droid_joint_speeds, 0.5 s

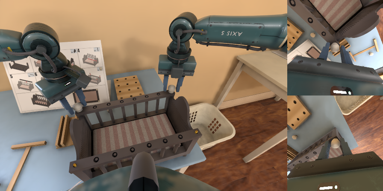R joints 104 29 -102 93 -78 84 -112, 479 -103 184, 0 0 -100, -9 -100 0, 35. L joints 109 55 -105 120 -81 86 115, 388 214 186, 0 1 -100, -78 62 0, 35. Torso joints 321. Base. Head 0 45. Camera 111 0 512, 71 0 -71, 0 -100 0

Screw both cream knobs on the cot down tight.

[-0.03, 0.00, 0.05, 0.00, -0.03, 0.04, -0.77, 0.81, 0.03, -0.01, -0.04, 0.00, 0.01, -0.02, 0.75, 0.80, -0.001, 0.000, 0.000, 0.000, 0.00, 0.00]
